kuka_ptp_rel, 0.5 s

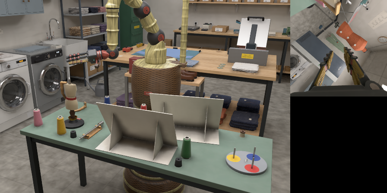R joints 37 33 7 139 29 -79 45, 427 -462 395, 41 -90 -17, 68 17 71, 40. Torso joints 371. Base. Camera 1934 560 805, -89 -30 -35, -32 95 1

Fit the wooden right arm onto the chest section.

PTP_REL {A1 5.16, A2 0.30, A3 1.64, A4 1.60, A5 -9.35, A6 -3.72, A7 -17.99}
